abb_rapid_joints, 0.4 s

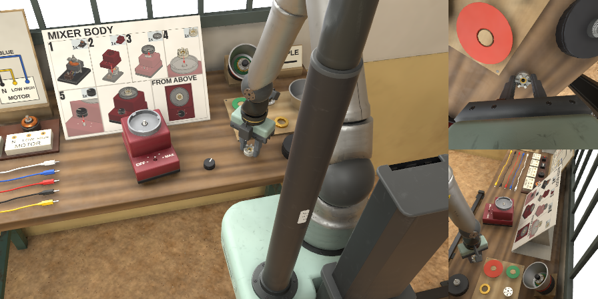R joints 1 30 14 139 -32 14 -89, 360 68 15, 0 0 -100, -75 -66 0, 32. Torso joints 520. Camera -381 353 884, 64 -18 -74, -24 -97 3
MoveAbsJ [1.0,29.9,14.2,139.3,-31.7,13.5,-88.7], vmax, fine, tool0;
g_MoveTo 32.3;
Set_torso [519.6];

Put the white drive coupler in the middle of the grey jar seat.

MoveAbsJ [6.8,23.8,25.4,137.5,-26.5,23.0,-95.2], vmax, fine, tool0;
g_MoveTo 28.4;
